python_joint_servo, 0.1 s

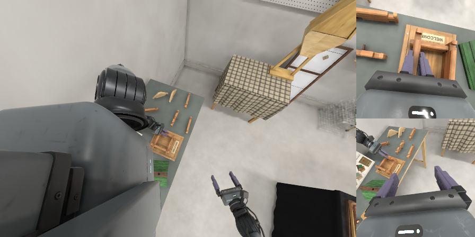R joints 37 42 -65 97 -49 9 -148, 395 -29 334, -8 81 -58, 100 6 -5, 94. L joints -35 51 -54 87 29 6 -149, 97 304 91, 57 -31 -76, -48 -88 -1, 17. Torso joints 756. Base. Camera 166 56 1044, 4 36 -93, 99 -11 0
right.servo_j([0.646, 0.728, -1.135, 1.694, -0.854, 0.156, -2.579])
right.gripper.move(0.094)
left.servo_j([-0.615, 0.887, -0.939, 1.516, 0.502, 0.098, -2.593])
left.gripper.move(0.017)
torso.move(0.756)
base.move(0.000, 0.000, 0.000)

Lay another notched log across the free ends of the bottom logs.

left.servo_j([-0.604, 0.874, -0.940, 1.495, 0.494, 0.109, -2.588])
left.gripper.move(0.000)
